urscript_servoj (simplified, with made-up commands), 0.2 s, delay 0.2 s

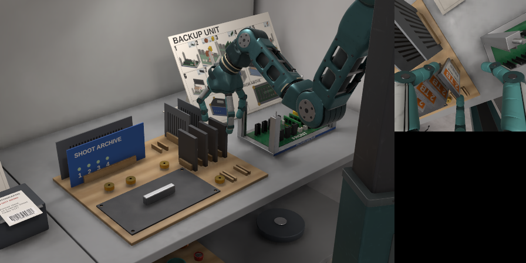R joints -24 17 99 22 -83 148, 466 213 106, 0 0 -100, -50 -86 0, 93, tips 0 -55 153, 48 27 153, -47 27 153. Torso joints 736. Base. Camera -926 557 816, 87 -17 -46, -19 -98 -1
servoj([-0.4124, 0.2923, 1.7341, 0.3888, -1.4442, 2.5785])
rq_move(95)
set_thumb([0.000, -0.055, 0.153])
set_index([0.048, 0.027, 0.153])
set_middle([-0.047, 0.027, 0.153])
set_torso([0.736])
set_base([0.000, 0.000, 0.0000])

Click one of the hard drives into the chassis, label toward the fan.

servoj([-0.4125, 0.2821, 1.7097, 0.3908, -1.4088, 2.5635])
rq_move(101)
set_thumb([0.000, -0.054, 0.153])
set_index([0.047, 0.027, 0.153])
set_middle([-0.046, 0.027, 0.153])
